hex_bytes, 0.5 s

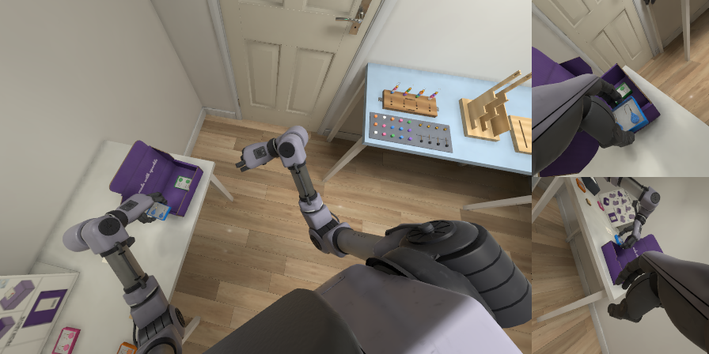R -65 640 263, -36 91 20, -87 -24 -44, 38, tips 16 20 124, 23 73 125, 5 73 125, -11 40 66, -27 38 59. L -411 681 94, 1 100 0, -36 0 -93, 51, tips 15 -13 124, 23 -79 126, 5 -78 125, -12 -43 56, -28 -40 51. Base. Camera 1583, 0 95 32, 100 0 0

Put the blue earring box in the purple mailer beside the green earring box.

8008008008008008009B780080080080080080080080080080080080080080080080E5547FE7F67FF707A087F47FB7F6800800800800800800800800800800800800800800800
